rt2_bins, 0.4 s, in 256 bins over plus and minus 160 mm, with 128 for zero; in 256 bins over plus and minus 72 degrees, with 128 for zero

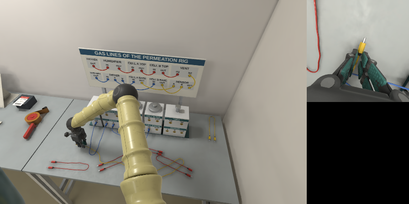R 785 43 892, 2 4 -100, 88 -48 0, 13. Camera -8 -194 1945, 69 -25 -68, -32 -95 3

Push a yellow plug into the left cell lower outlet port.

0 81 141 140 128 128 111 255
